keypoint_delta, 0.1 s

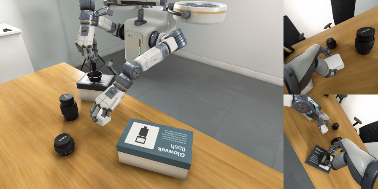R -213 325 770, 9 97 22, -17 23 -96, 28, tips 15 25 124, 24 69 126, 6 68 126, -10 41 66, -22 39 59. L -159 479 546, -30 95 3, 55 14 82, 47, tips 15 -13 124, 23 -75 125, 6 -75 125, -10 -42 57, -22 -42 52. Camera 550, 1 57 82, 100 -2 0

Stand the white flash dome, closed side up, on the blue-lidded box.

R500500500499501496501499504t500500500i500500500m500500500r500500500l501500500 L531465485487498483512502502t501487499i499506499m501506498r500500500l501501500
